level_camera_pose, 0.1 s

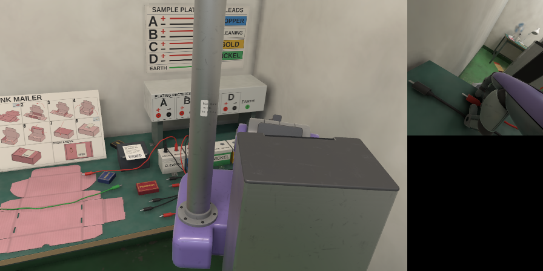R 362 823 1085, 16 98 8, 31 3 -95, 5, tips 18 31 104, 18 65 105, 7 36 87, -8 31 78, -18 32 70. Base. Camera 819, 3 47 88, 100 -5 0
R590706521516598508531503405005t500500500i500500500m500500500r500500500l500500500 B500500500

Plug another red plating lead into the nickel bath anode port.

R590706521516598508531503405003t500502500i500498500
